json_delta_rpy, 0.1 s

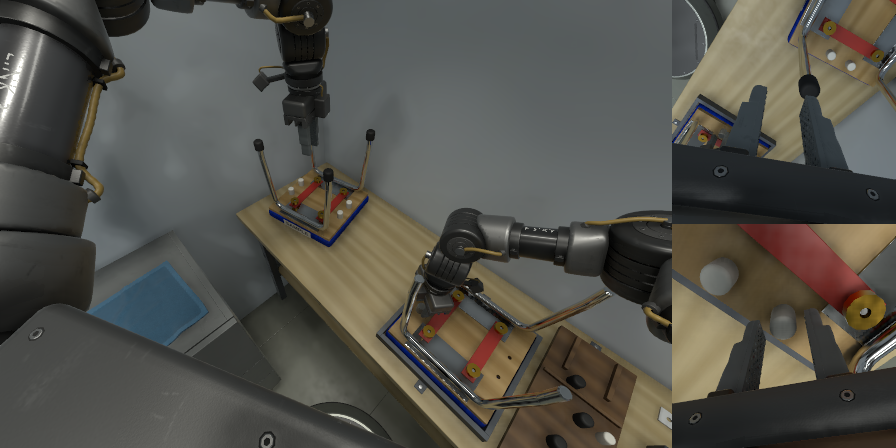R 474 -97 80, 0 0 -100, -91 -42 0, 34. L 601 250 410, 0 -1 -100, 100 -2 0, 29. Base. Camera 124 25 753, 61 21 -76, 32 -95 0

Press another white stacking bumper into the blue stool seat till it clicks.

{"right": {"position": {"x": -3.1, "y": -10.8, "z": 7.5}}}
